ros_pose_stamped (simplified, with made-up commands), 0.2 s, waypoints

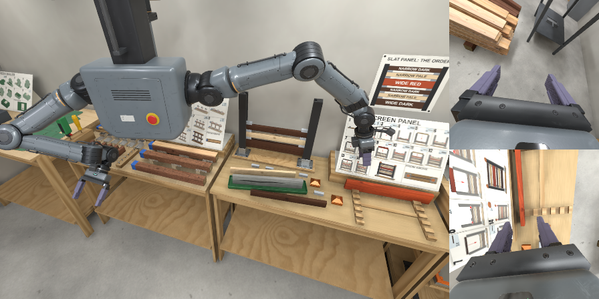R 78 -893 208, -3 -29 -96, -100 10 0, 52. L -189 273 131, -78 22 -59, 11 97 22, 94. Base. Camera -766 -407 840, 80 12 -58, 12 -99 -4
right_pose: {position: {x: 0.0776, y: -0.8926, z: 0.2077}, orientation: {x: 0.665, y: -0.732, z: 0.098, w: 0.110}}
right_gripper: {position: 0.0522}
left_pose: {position: {x: -0.1894, y: 0.2733, z: 0.1313}, orientation: {x: -0.003, y: -0.891, z: -0.125, w: 0.437}}
left_gripper: {position: 0.0940}
base: {forward: 0.0000, left: 0.0000, turn_left: 0.000}

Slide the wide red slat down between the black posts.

right_pose: {position: {x: 0.0770, y: -0.8928, z: 0.2079}, orientation: {x: 0.665, y: -0.732, z: 0.098, w: 0.110}}
left_pose: {position: {x: -0.1900, y: 0.2730, z: 0.1313}, orientation: {x: -0.003, y: -0.890, z: -0.125, w: 0.438}}
base: {forward: 0.0507, left: -0.0148, turn_left: -0.051}
